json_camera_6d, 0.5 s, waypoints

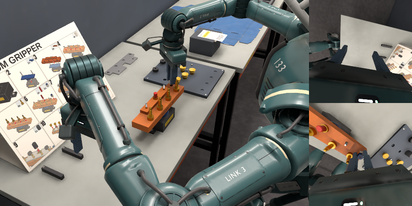R 58 -83 1119, 0 80 60, -37 -56 74, 17. L -136 112 731, -2 81 59, -88 -30 38, 76. Base. Camera 699, 0 -80 -60
{"right": {"position": [0.058, -0.083, 1.119], "rotation": [-0.930, 0.222, -0.293, -0.367, -0.559, 0.744], "gripper": 0.017}, "left": {"position": [-0.136, 0.112, 0.731], "rotation": [-0.481, 0.513, -0.711, -0.877, -0.297, 0.379], "gripper": 0.076}, "base": [0.000, 0.000, 0.000]}

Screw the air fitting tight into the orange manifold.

{"right": {"position": [0.058, -0.075, 1.125], "rotation": [-0.930, 0.221, -0.292, -0.367, -0.559, 0.744], "gripper": 0.000}, "left": {"position": [-0.136, 0.112, 0.731], "rotation": [-0.481, 0.513, -0.711, -0.877, -0.297, 0.378], "gripper": 0.076}, "base": [0.000, 0.000, 0.000]}
